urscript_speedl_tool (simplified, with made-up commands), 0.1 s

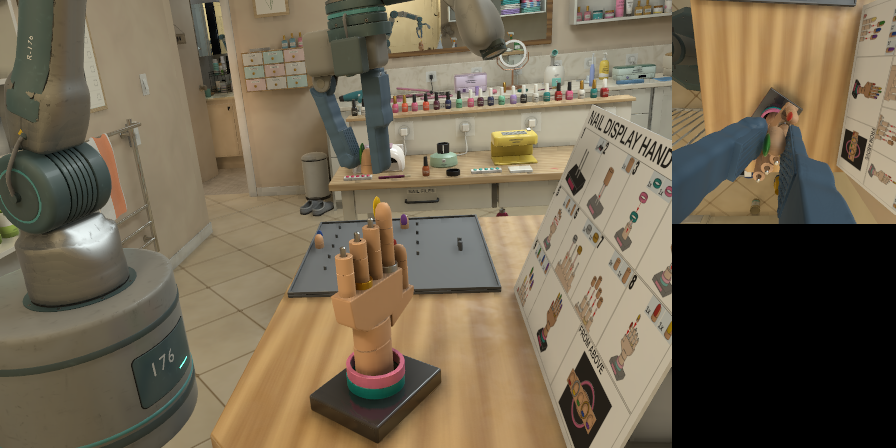R 32 138 610, 5 100 -3, 92 -6 -39, 17. Camera 1291, -3 33 95, 100 10 0

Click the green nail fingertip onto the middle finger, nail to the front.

speedl(in_tool([-0.188, 0.059, 0.020, -0.05, 0.00, 0.84]), a=5)
rq_move(254)
